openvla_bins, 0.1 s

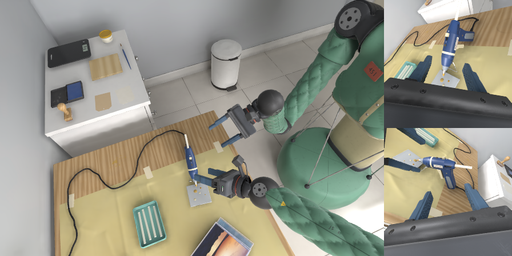R 94 28 806, -81 54 24, -58 -80 -17, 68. L 44 157 764, -76 -11 64, 65 -12 76, 66. Camera 792, -6 -56 -83

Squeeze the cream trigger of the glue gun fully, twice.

128 128 128 128 128 128 158 138 129 120 128 128 128 154
